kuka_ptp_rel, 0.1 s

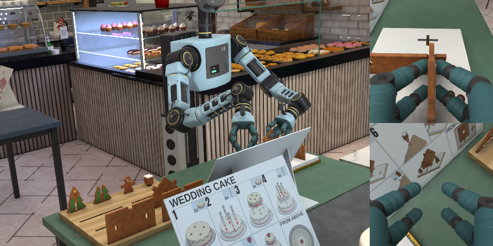R joints 17 31 -2 107 -3 -102 148, 511 -458 147, 33 -55 -77, -86 -50 -1, 23, tips 19 -20 131, 19 20 131, -19 20 131, -19 -20 131. L joints 44 3 -51 63 89 -68 16, 465 -143 82, -22 -82 -53, -97 26 0, 1, tips 19 9 131, 19 -9 131, -19 -9 131, -19 9 130. Torso joints 714. Base. Camera 1362 -1930 736, -58 77 -28, 81 59 -5

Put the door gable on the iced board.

R: PTP_REL {A1 -0.79, A2 0.37, A3 1.41, A4 -0.17, A5 -0.20, A6 -0.22, A7 0.57}
R: GRIP(24.1)
L: GRIP(0.0)
L: SET_thumb({thumb_x -0.5, thumb_y 5.1, thumb_z 2.1})
L: SET_index({index_x 0.0, index_y -9.9, index_z 5.0})
L: SET_middle({middle_x 0.0, middle_y -8.3, middle_z 4.5})
L: SET_ring({ring_x 0.0, ring_y 9.0, ring_z 4.1})
